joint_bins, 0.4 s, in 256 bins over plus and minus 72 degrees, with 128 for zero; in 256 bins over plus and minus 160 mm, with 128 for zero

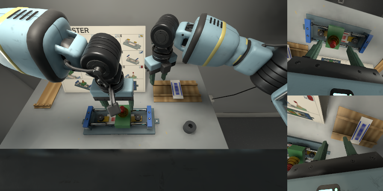R joints 106 19 -83 88 82 -94 39, 520 -62 122, 0 0 -100, 48 -88 0, 47. L joints 127 29 -103 123 -84 79 92, 373 85 146, 0 1 -100, -1 100 1, 74. Torso joints 435. Base. Head 0 56. Camera 169 0 514, 56 0 -83, 0 -100 0

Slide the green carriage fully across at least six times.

128 128 128 128 128 128 128 108 133 152 130 138 132 135 114 171 128 128 128 128 128 128
